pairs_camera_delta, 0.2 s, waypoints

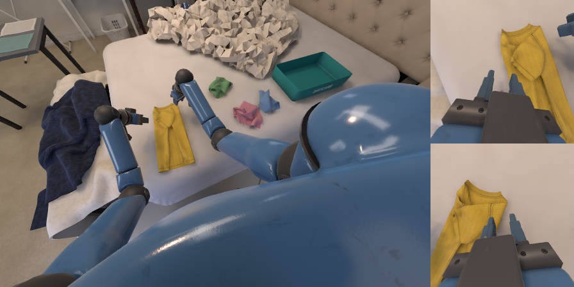R -213 -247 829, -35 16 92, 64 -68 36, 33. L -382 -123 752, 8 -9 99, 99 11 -6, 36. Base. Camera 691, 0 -47 -88

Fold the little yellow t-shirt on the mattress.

R: position x=-15 y=-8 z=+16 rotation rx=+0.1 ry=+0.0 rz=+0.1 | L: position x=+0 y=-44 z=+24 rotation rx=+0.4 ry=-0.3 rz=-0.5 | base forward=-1 left=+0 turn_left=+0.0
